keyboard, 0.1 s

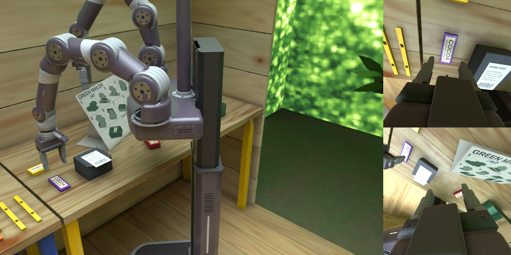R -445 474 1372, 1 100 0, -10 0 100, 70. L -535 721 1124, 0 100 0, 68 0 73, 62. Base. Camera 826, 0 45 90, 100 -1 0

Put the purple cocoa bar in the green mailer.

L> f7 w1
